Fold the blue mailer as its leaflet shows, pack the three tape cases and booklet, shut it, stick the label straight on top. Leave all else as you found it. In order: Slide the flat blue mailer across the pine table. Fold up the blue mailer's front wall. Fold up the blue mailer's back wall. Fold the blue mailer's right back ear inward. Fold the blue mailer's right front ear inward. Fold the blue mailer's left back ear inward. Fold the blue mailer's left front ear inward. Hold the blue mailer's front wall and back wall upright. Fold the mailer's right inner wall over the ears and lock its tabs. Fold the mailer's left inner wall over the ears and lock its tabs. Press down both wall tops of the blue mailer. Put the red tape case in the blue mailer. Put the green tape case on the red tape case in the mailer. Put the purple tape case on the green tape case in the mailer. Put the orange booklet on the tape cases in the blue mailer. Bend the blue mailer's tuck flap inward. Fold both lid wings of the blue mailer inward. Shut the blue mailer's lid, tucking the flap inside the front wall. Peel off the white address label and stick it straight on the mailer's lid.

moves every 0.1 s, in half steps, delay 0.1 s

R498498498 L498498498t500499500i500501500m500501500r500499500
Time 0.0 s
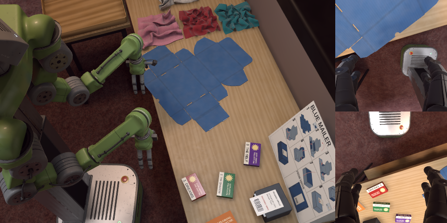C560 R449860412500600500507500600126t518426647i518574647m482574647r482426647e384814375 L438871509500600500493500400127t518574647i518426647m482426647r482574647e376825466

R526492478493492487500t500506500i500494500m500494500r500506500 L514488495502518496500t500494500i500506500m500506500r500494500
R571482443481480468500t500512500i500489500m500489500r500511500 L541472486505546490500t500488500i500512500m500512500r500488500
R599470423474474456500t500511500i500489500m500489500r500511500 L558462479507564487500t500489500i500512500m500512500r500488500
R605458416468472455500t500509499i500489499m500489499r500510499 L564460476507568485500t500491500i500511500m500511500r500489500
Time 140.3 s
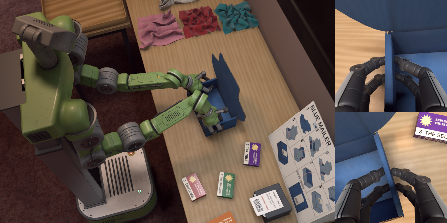C560 R525894454536593502505500400007t518483647i518506644m482515646r482492644e434849422 L516903514563573527528511405004t519510645i518490644m482494643r482515643e401860502

R541526514497470468500i500505502r500496501
R539528515497472462500t501496501i500505501m500503501r500497500
R537528513496476460500t501496500i500504500m500504500r500497499
R533528511497480462500i500503500r500498499
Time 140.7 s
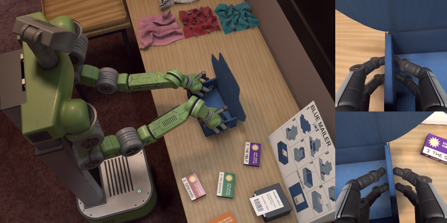C560 R533899457557582511527494404016t519481647i518512646m482516646r482487646e428859419 L516903514563573527528511405004t519510645i518490644m482494643r482515643e401860502

R523520508498488474500t500499500i500502500r500498500
Rr500499500
hold
hold
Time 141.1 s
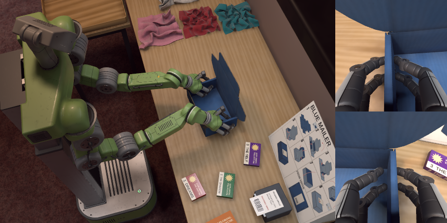C560 R537901458567573514532488406020t519479647i518515646m482519646r482484645e425862418 L516903514563573527528511405004t519510645i518490644m482494643r482515643e401860502

Rr500501500
hold
R504506502
Rr500502500
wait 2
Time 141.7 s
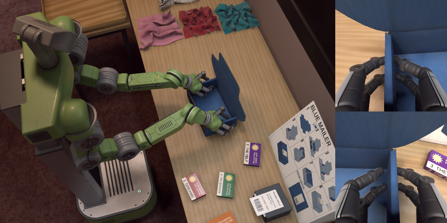C560 R537901458568572514532488406020t519479647i518515646m482519646r482485646e425862418 L516903514563573527528511405004t519510645i518490644m482494643r482515643e401860502

R502506502500500498500t500506500i500497501m500496501r500497501
hold
R504508502500498498500t500506500i500496501
R504508502t500506500i500495500m500494500
R502514500500500498500t500506500i500499500m500494500
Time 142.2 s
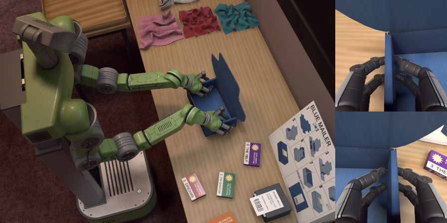C560 R537902458569571515533488406011t519485647i518512647m482515647r482482646e424863417 L516903514563573527528511405004t519510645i518490644m482494643r482515643e401860502

R502520500502500498500t500506499i500500499m500494499
R502526500502500498500t499501499m500494499
R502532498502500496500m500494499
R500538496t500501500m500499500
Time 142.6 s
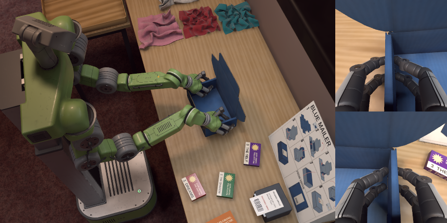C560 R537902458569570515532488406008t519489647i518513647m482509647r482482646e424863417 L516903514563573527528511405005t519510645i518490644m482494643r482515643e401860502

R500546496501498494500t500507497i500490496m500492496r500509497
R500552496t500513494i500482492m500484491r500517493
R497556494503498492500t500517492i500477489m500478488r500522491
R497556494
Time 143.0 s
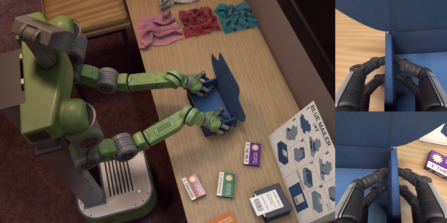C560 R537902458570570514532487406005t518490646i518511646m482508646r482486645e424863417 L516903514563573527528511405005t519510645i518490644m482494643r482515643e401860502

hold
Rr500517492
hold
L491562507t500491496i500513495m500510496r500494498
L492552505503498494500t500497499i500504499m500503499r500498500
L496538504502496496500t500501500i500499500m500499500r500501500
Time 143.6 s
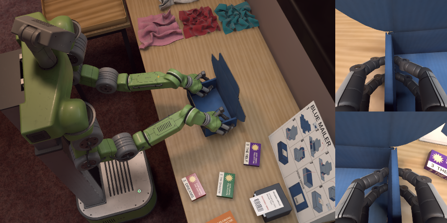C560 R537902458569571514532487406004t519491646i518511646m482507646r482488645e424863417 L516903514563573527528511405005t519510645i518490644m482494643r482515643e401860502

R497556494 L500524502500496496500m500499500r500501500
L504510502500496496500t499501500i500498500m500498500r500502500
L508496499500496496500t500502500i500498500m500498500r500502500
L512486497500496498500t500507500i500494501m500493501r500506501
